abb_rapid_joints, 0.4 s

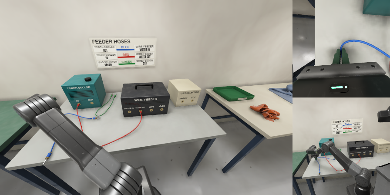R joints -40 64 38 -12 67 48, 709 404 22, 27 -2 -96, -7 -100 0, 5. Torso joints 398. Base. Camera -85 -32 600, 77 -32 -55, -39 -92 0
MoveAbsJ [-39.9,64.4,37.6,-12.0,66.8,47.8], vmax, fine, tool0;
g_MoveTo 5.0;
Set_torso [398.5];
Set_base [0.0,0.0,0.0];

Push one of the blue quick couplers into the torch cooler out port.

MoveAbsJ [-39.9,65.3,36.7,-12.0,66.6,47.3], vmax, fine, tool0;
g_MoveTo 0.1;
Set_base [-0.1,0.0,0.0];
